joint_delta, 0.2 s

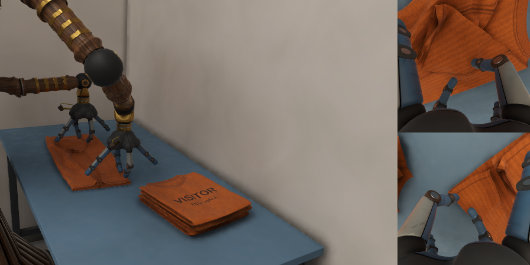R joints 65 56 -131 104 43 -67 -28, 455 -242 843, 0 0 -100, 0 100 0, 36, tips 0 -28 179, 146 0 157, 0 28 179, -147 0 157. L joints 9 -14 -10 107 -3 -94 -73, 432 215 849, 0 0 -100, -27 96 0, 56, tips 0 38 179, 143 0 160, 0 -38 179, -146 0 158. Torso joints 612. Base. Camera -124 -1631 1489, 53 79 -30, 84 -54 7

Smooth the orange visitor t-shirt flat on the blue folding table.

R497495500487498508497499t500500500i500500500m500500500r500500500 L499500503487501515492501t500500500i503500497m500500500r500500500 B500500500
